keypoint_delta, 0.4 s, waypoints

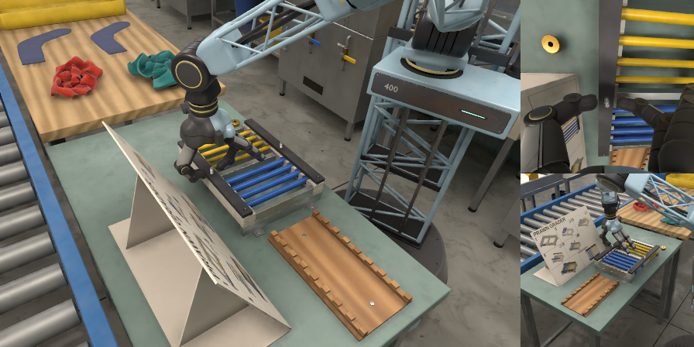R -85 584 711, 6 100 5, 82 -8 57, 30, tips 0 -28 158, 30 124 158, 0 25 160, -30 122 158. Base. Camera 1415, 3 63 77, 100 -5 0

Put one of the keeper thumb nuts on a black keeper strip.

R503455514486499491493504496t500500500i500501499m500500500r500502499 B500500500
